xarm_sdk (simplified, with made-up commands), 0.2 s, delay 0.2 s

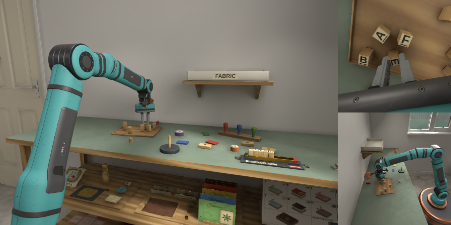R 821 -92 840, 0 0 -100, -52 85 0, 19. Base. Camera -366 -519 1163, 95 22 -20, 23 -97 -1
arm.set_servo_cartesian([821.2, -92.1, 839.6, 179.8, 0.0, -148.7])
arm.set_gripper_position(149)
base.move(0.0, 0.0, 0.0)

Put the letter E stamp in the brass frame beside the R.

arm.set_servo_cartesian([820.4, -93.3, 867.0, 180.1, 0.2, -148.7])
arm.set_gripper_position(0)
base.move(-0.1, 0.1, 0.0)
